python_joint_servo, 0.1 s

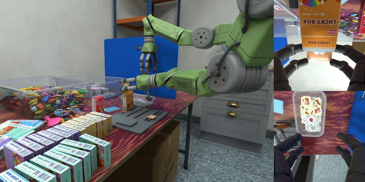R joints 4 2 67 45 117 152 -158, 551 -230 199, 0 1 -100, 1 -100 -1, 78, tips 18 -47 147, 18 47 147, -18 47 147, -18 -47 146. L joints -43 -13 27 73 -64 -49 4, 578 -40 135, 98 -2 -19, 3 100 1, 49, tips 18 32 132, 18 -33 133, -18 -32 133, -18 32 132. Torso joints 666. Base. Camera 98 622 269, 52 -83 -20, -85 -53 1
right.servo_j([0.071, 0.042, 1.164, 0.792, 2.042, 2.650, -2.755])
right.gripper.move(0.078)
right.move_thumb(0.018, -0.047, 0.147)
right.move_index(0.018, 0.047, 0.147)
right.move_middle(-0.018, 0.047, 0.147)
right.move_ring(-0.018, -0.047, 0.146)
left.servo_j([-0.747, -0.230, 0.475, 1.277, -1.119, -0.850, 0.077])
left.gripper.move(0.049)
left.move_thumb(0.018, 0.032, 0.132)
left.move_index(0.018, -0.033, 0.133)
left.move_middle(-0.018, -0.032, 0.133)
left.move_ring(-0.018, 0.032, 0.132)
torso.move(0.666)
base.move(0.000, 0.000, 0.000)

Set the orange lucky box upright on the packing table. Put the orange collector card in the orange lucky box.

left.servo_j([-0.748, -0.228, 0.471, 1.274, -1.123, -0.850, 0.082])
left.gripper.move(0.034)
left.move_thumb(0.018, 0.029, 0.131)
left.move_index(0.018, -0.027, 0.131)
left.move_middle(-0.018, -0.027, 0.131)
left.move_ring(-0.018, 0.027, 0.131)
